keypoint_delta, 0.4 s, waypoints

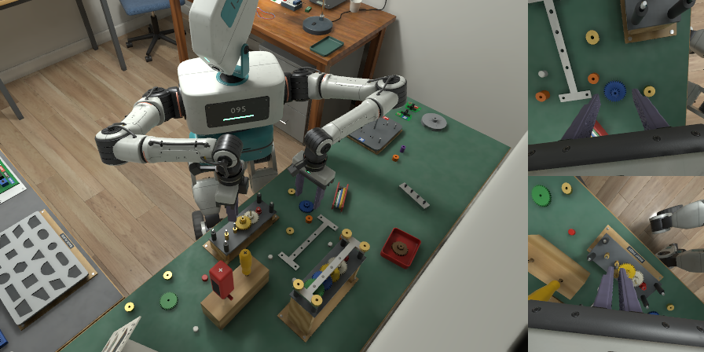R -73 885 615, 0 100 0, 17 0 99, 11. L 160 982 750, 0 100 0, -72 0 69, 64. Base. Camera 1029, 1 76 65, 100 -2 0

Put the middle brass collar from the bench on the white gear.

R542504543513500511486500489 L500500500504499496497499502 B500500500
